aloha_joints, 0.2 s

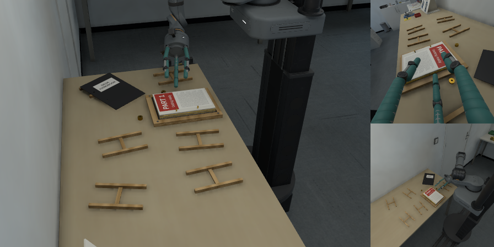R joints -29 91 83 102 24 72 -55, 405 66 82, 21 87 -44, 88 2 48, 68. Torso joints 867. Base. Camera 686 1379 814, -19 -79 -58, -97 24 0
[-0.512, 1.590, 1.443, 1.777, 0.414, 1.250, -0.963, 0.53, 0.867, 0.000, 0.000, 0.000]

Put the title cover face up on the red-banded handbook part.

[-0.621, 1.652, 1.250, 1.915, 0.482, 1.140, -0.888, 0.63, 0.867, 0.000, 0.000, 0.000]
